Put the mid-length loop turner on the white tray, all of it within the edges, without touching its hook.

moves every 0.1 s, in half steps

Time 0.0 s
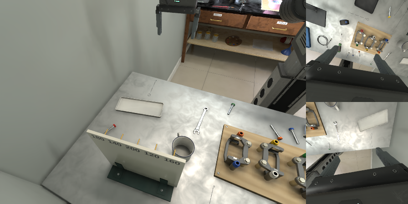C550 R517572386500600500405500531110e557492433 L635571279500600500405500531110e697478302

hold
R501504494497500500500
R502510483494498499488
R503522462487496500500
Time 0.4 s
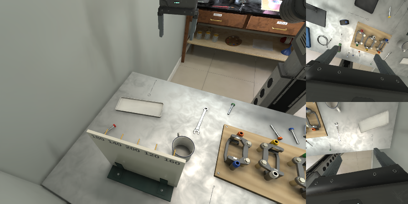C550 R517573385500600498405501531098e556493434 L635571279500600500405500531110e697478302

R505534441482494499488
R505548422473494498500
R507556408469494499488
R507562398464496500500
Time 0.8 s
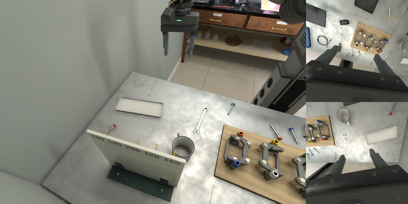C550 R518583368501598479404507526074e549504436 L635571280500600500405500531110e697478302

R507564395463498501488
R507566398461500505500
R506566399462502509489
R502566402464506513500
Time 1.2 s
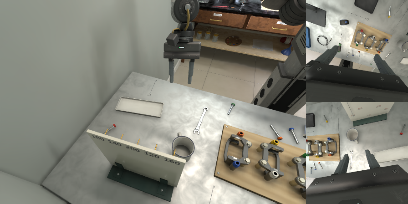C550 R519595350499590457403510523050e541521437 L635571280500600500405500531110e697478302

R500568402463508514488
R496568404462510517500
R493566407465510520500
R494560414469510519500
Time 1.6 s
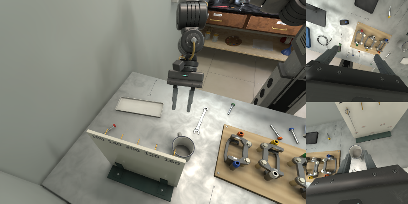C550 R518610327485574435404505528038e534534432 L635571280500600500405500531110e697478302

R493550422474510518500
R492536441478508514500
R494524459486506511500
R497514480492504506500
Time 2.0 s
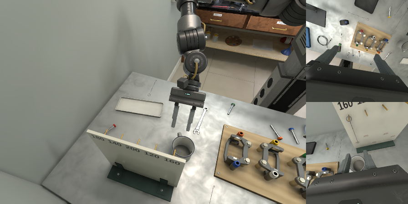C550 R517617316476564427405501532038e529542423 L635571279500600500405500531110e697478302

hold
R500502500
hold
hold
R498496494497500502500
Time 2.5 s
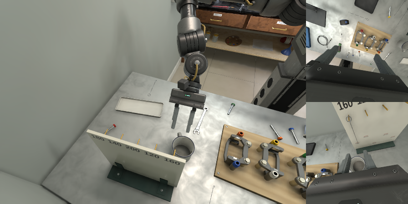C550 R517618315475563427405500533038e528543422 L635571280500600500405500531110e697478302

R496492488492500503496
R493486475485500507500
R490480465480498510492
R487474454473498514500
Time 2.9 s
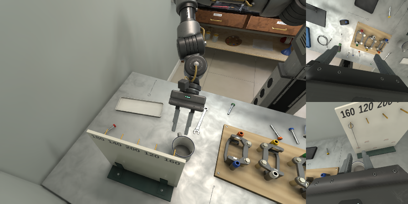C550 R515615311473555421405499532030e527545421 L635571280500600500405500531110e697478302

R485472448468498515500
R484470447468500515500
R485472445470500513500
R485480448476500511500
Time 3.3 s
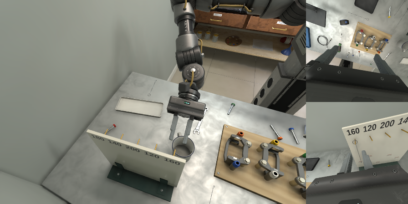C550 R512609300469534411405497532030e525551415 L635571279500600500405500531110e697478302

R485488451482500509500
R487496457489500506500
R489502463494500502500
R492504473
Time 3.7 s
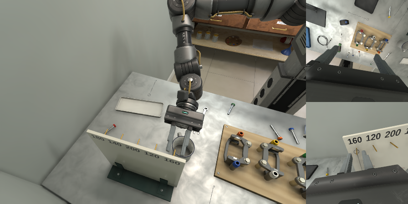C550 R509609291468525409405495532030e524557408 L635571279500600500405500531110e697478302

R494504482
R495500491
R498500494
hold
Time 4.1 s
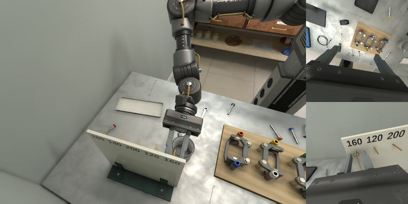C550 R508609288468525409405496532030e523558406 L635571279500600500405500531110e697478302

hold
R502500499500500500470
hold
hold
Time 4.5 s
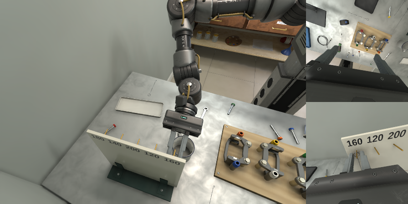C550 R508609288468525409405496532017e523559405 L635571279500600500405500531110e697478302

hold
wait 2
R501498502
R501496504
R505492509
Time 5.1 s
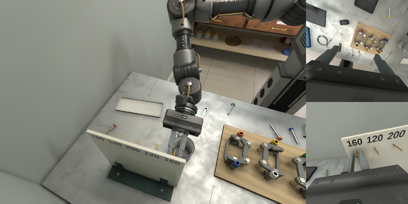C550 R508609288468525409405496532017e523558406 L635571279500600500405500531110e697478302

R507492515
R510492525
R510492535
R515492542
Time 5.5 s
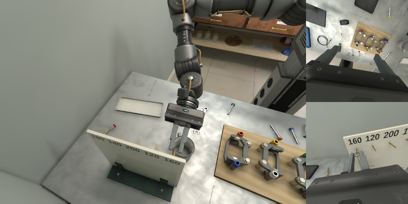C550 R510607294468525409405496532017e524556409 L635571279500600500405500531110e697478302

R514492545
R514494537
R510496525
R505498514
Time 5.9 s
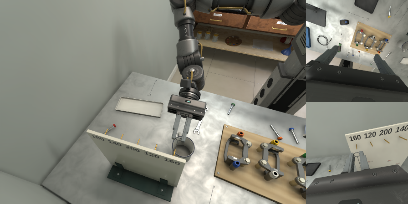C550 R513606301468525409405496532017e525552414 L635571280500600500405500531110e697478302

hold
hold
hold
R503500510504498502500
R504500525506496505500
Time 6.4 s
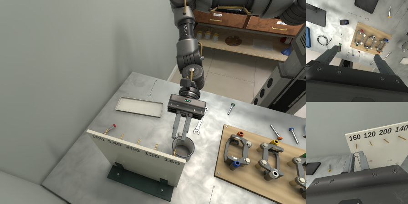C550 R513606302468525409405495532017e525551415 L635571279500600500405500531110e697478302

R503500546513492507500
R503498566519486511500
R503498582524482514500e530440565
R503498586528480516500
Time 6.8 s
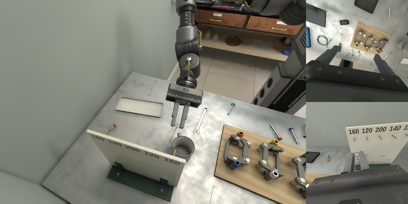C550 R513606314474534410404484522017e529541425 L635571279500600500405500531110e697478302

R503500582531480517500
R500502576532480515500
R496504566531480514500 L502500499
R492506562531478514500
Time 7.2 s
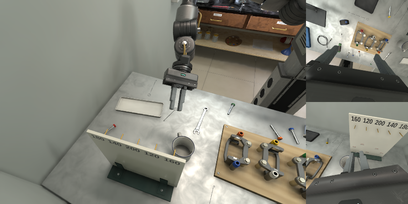C550 R513606328480548415404472507017e536529434 L635571280500600500405500531110e697478302

R492510555531478514500
R491514550532478515500
R487518545531478514500
R483520541531478514500
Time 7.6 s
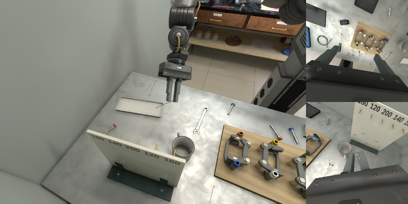C550 R511609341488566426409463482017e539521435 L635571280500600500405500531110e697478302

R483524536530478512500
R483528536530478512500
R480530536531476514500
R480532536531476514500
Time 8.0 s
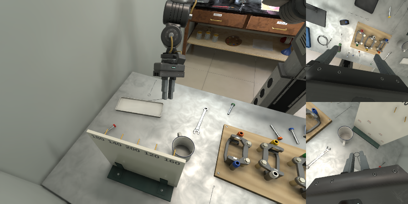C550 R507615348492579440417461460017e538517431 L635571280500600500405500531110e697478302

R479536534530476512500
R477538533528476514500
R478540530528476514500
R477542533530476512500
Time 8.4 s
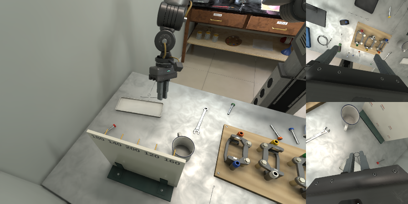C550 R503622355493589456430464439017e535518424 L635571280500600500405500531110e697478302

R477546533530474512500
R477546533528474514500
R477548533528476514500
R477550536528476514500
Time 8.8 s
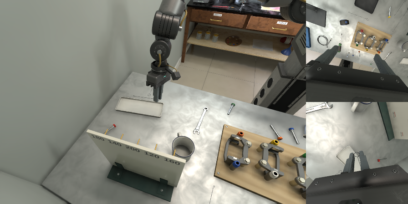C550 R498632362491596473445473421017e531522418 L635571279500600500405500531110e697478302

R477552536528476514500
R478554537528474514500
R480556536528474514500
R481556535528474514500
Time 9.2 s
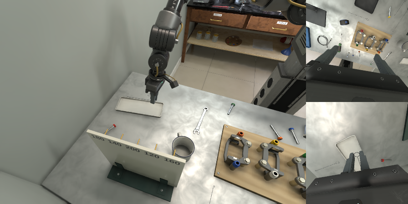C550 R494642368487598489461484409017e527530413 L635571280500600500405500531110e697478302

R483552533525478513500
R488544530521482511500
R492530522516486508500
R495520514509490505500
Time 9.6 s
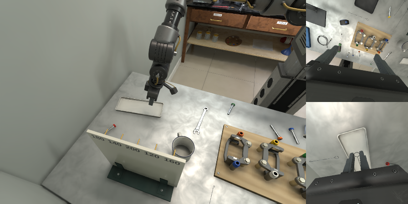C550 R491652374480598503475497403017e525540411 L635571279500600500405500531110e697478302

R496508505
hold
hold
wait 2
R500506500
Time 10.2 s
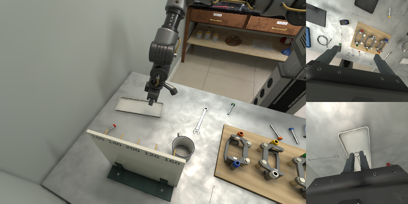C550 R490653376478597504478500402017e524541411 L635571280500600500405500531110e697478302

R500514500
R500526500502502499500
R500534500
R500540500500502500500
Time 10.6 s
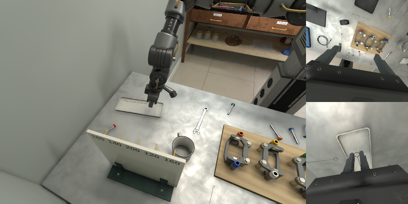C550 R490658376479598505478500403017e524546411 L635571280500600500405500531110e697478302

R502538499
R502530499
R503520500
R500510500
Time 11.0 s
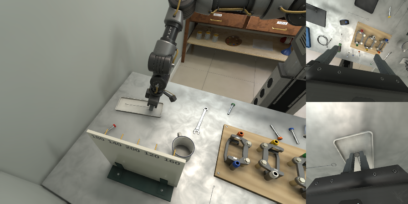C550 R490665376478597505477500403017e524552411 L635571280500600500405500531110e697478302

hold
R500502500
R500500500
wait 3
R500500500500502500513
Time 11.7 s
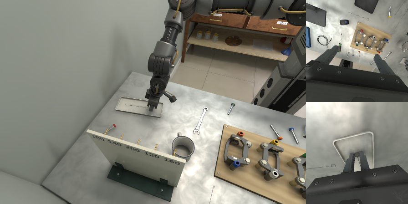C550 R490665376478597505477500403017e524553411 L635571280500600500405500531110e697478302

hold
hold
hold
R500496500
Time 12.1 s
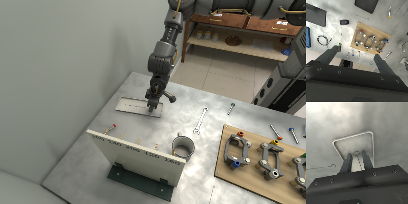C550 R490666376478597505476500403030e524553411 L635571280500600500405500531110e697478302

R502490499
R502482499500500500510
R503460500
R501438502500500500520
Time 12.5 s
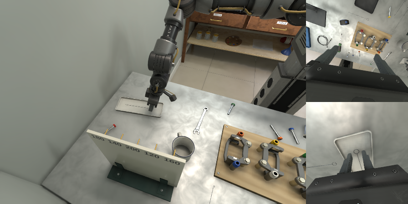C550 R490662376478597505476500403033e524549411 L635571280500600500405500531110e697478302

R500418500
R500414500500500500512
R500428500
R501454502
